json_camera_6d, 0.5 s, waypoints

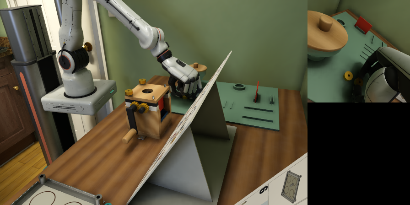R 136 -14 1004, 6 88 46, 91 15 -39, 8, tips 25 45 154, 25 85 157, 9 64 89, -15 60 80, -31 60 73. Base. Camera 463, -6 -89 -46
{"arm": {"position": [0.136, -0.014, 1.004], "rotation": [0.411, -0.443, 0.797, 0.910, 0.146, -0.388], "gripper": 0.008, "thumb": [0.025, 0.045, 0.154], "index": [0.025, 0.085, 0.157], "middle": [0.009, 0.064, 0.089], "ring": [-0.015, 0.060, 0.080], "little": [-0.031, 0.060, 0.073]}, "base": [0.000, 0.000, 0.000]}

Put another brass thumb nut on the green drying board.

{"arm": {"position": [0.136, -0.014, 1.004], "rotation": [0.411, -0.443, 0.797, 0.910, 0.146, -0.388], "gripper": 0.014, "thumb": [0.024, 0.040, 0.154], "index": [0.025, 0.088, 0.157], "middle": [0.009, 0.064, 0.089], "ring": [-0.015, 0.061, 0.080], "little": [-0.030, 0.059, 0.073]}, "base": [0.000, 0.000, 0.000]}
